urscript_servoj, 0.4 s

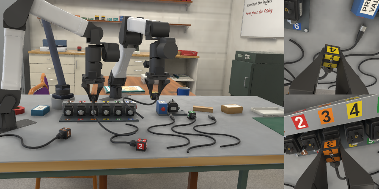R joints 55 7 106 68 90 105, 203 -21 85, -1 0 -100, 76 65 -1, 27. L joints 32 37 59 80 90 -17, 410 99 105, 6 -3 -100, 75 66 2, 27. Camera 904 -769 331, -52 82 -22, 84 54 4
servoj([0.9606, 0.1191, 1.8422, 1.1854, 1.5671, 1.8270]) # right
rq_move(162) # right
servoj([0.5559, 0.6438, 1.0245, 1.4025, 1.5742, -0.3009]) # left
rq_move(162) # left

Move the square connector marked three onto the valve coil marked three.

servoj([0.9628, 0.1225, 1.8591, 1.1625, 1.5720, 1.8316]) # right
rq_move(196) # right
rq_move(196) # left
